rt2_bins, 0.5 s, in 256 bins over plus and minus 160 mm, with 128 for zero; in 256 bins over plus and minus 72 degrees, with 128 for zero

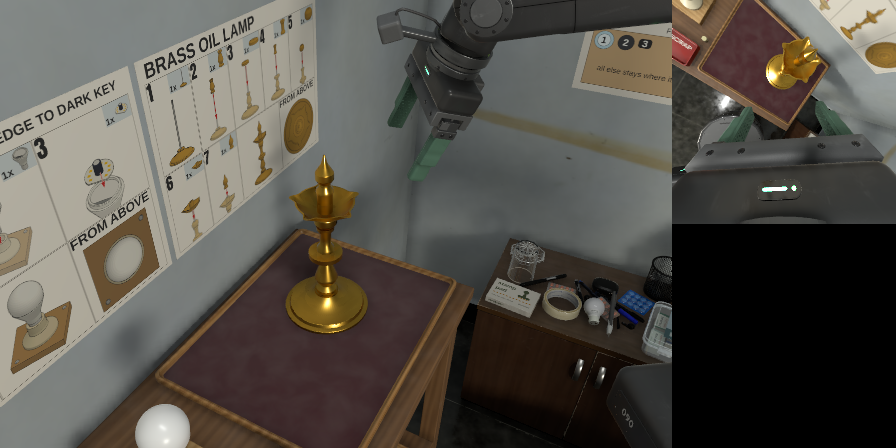R 455 -279 346, 30 -21 -93, 8 -97 25, 90. Camera 615 351 693, -9 -80 -59, -99 11 0

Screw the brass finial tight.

0 128 129 127 128 128 128 47
